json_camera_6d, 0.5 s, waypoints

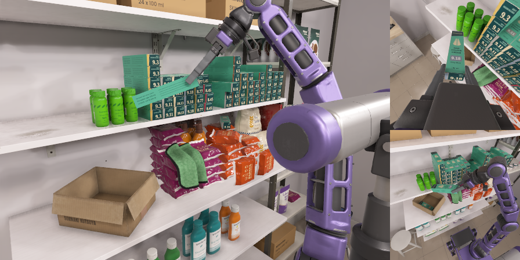R -8 -137 638, -65 71 26, 11 -25 96, 43. Camera 1575, -1 -96 -26
{"arm": {"position": [-0.008, -0.137, 0.638], "rotation": [-0.750, -0.657, -0.082, 0.114, -0.251, 0.961], "gripper": 0.043}}

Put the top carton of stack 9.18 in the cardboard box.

{"arm": {"position": [-0.052, 0.023, 0.717], "rotation": [-0.709, -0.700, -0.085, 0.126, -0.244, 0.961], "gripper": 0.033}}
